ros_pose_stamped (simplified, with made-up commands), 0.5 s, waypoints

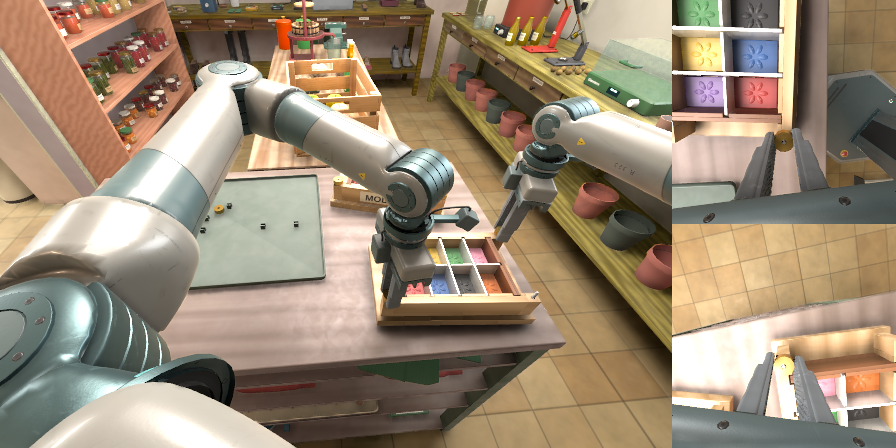R 718 -2 930, 0 0 -100, -95 -33 0, 27. L 428 132 930, 0 0 -100, -71 -71 0, 23. Base. Head 34 45. Camera 124 47 1415, 58 40 -71, 56 -83 0
right_pose: {position: {x: 0.7177, y: -0.0020, z: 0.9303}, orientation: {x: -0.814, y: 0.581, z: -0.002, w: 0.001}}
right_gripper: {position: 0.0267}
left_pose: {position: {x: 0.4279, y: 0.1322, z: 0.9298}, orientation: {x: -0.923, y: 0.384, z: 0.000, w: 0.000}}
left_gripper: {position: 0.0235}
base: {forward: 0.0000, left: 0.0000, turn_left: 0.000}
head: {pan: 0.599, tilt: 0.780}

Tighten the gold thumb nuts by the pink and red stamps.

right_pose: {position: {x: 0.7180, y: -0.0006, z: 0.9302}, orientation: {x: -0.345, y: 0.939, z: -0.001, w: -0.001}}
right_gripper: {position: 0.0231}
left_pose: {position: {x: 0.4281, y: 0.1323, z: 0.9300}, orientation: {x: -0.549, y: 0.836, z: 0.000, w: -0.001}}
left_gripper: {position: 0.0199}
base: {forward: -0.0002, left: 0.0001, turn_left: 0.000}
